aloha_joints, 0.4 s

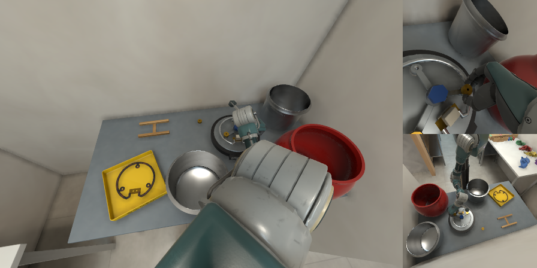R joints -16 13 46 114 -14 -98 66, 201 -544 103, 0 1 -100, -36 -93 0, 19, tips 15 30 124, 23 65 125, 6 63 125, -11 43 56, -22 42 51. Torso joints 774. Base. Head -48 56. Camera 97 -57 734, 37 -41 -83, -74 -67 0
[-0.282, 0.219, 0.805, 1.998, -0.249, -1.710, 1.149, 0.20, 0.015, 0.030, 0.124, 0.023, 0.065, 0.125, 0.006, 0.063, 0.125, -0.011, 0.043, 0.056, -0.022, 0.042, 0.051, 0.774, 0.000, 0.000, 0.000, -0.838, 0.976]

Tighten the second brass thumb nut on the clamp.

[-0.400, 0.229, 0.819, 2.044, -0.095, -1.548, 0.998, 0.26, 0.015, 0.027, 0.124, 0.023, 0.068, 0.126, 0.006, 0.066, 0.125, -0.011, 0.043, 0.055, -0.022, 0.042, 0.051, 0.774, 0.000, 0.000, 0.000, -0.837, 0.976]
